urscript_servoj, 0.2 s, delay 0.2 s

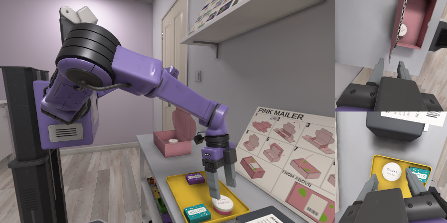R joints 145 60 15 99 -59 -76 114, 497 -471 71, 7 -20 -98, -94 -34 0, 71. L joints 116 33 72 74 -28 -108 -17, 583 167 231, 0 -14 -99, -100 0 0, 35. Torso joints 644. Base. Camera 212 -817 362, 32 93 -16, 95 -32 0
servoj([2.5364, 1.0433, 0.2575, 1.7256, -1.0307, -1.3290, 1.9914]) # right
rq_move(64) # right
servoj([2.0311, 0.5781, 1.2638, 1.2952, -0.4803, -1.8845, -0.2912]) # left
rq_move(159) # left
set_torso([0.644])
set_base([0.000, 0.000, 0.0000])

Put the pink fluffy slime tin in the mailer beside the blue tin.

servoj([2.5190, 1.0664, 0.2685, 1.7347, -1.0731, -1.2998, 1.8924]) # right
set_base([0.000, 0.000, -0.0003])
